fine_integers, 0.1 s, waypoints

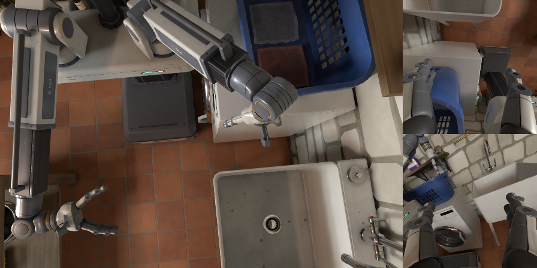R 606 -45 1031, -9 99 -7, 92 5 -38, 126, tips 0 -75 146, 12 74 147, -12 74 147. L 384 423 1126, 0 0 -100, 0 -100 0, 126, tips 0 75 145, 12 -74 147, -12 -74 147. Camera 512 273 1866, -14 0 -99, 9 100 -1
60588,-4457,103122,-13754,-10123,-8282,12610,0,-7487,14559,1151,7361,14675,-1152,7361,14675,38382,42337,112622,-31398,-5,-17,12610,0,7515,14544,1151,-7410,14652,-1152,-7410,14652

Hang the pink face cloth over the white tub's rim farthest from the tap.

60553,-4468,105906,-13755,-10125,-8285,12610,0,-7487,14560,1151,7360,14675,-1152,7360,14675,38355,42332,115423,-31398,-1,-27,12610,0,7516,14544,1152,-7410,14652,-1151,-7410,14652
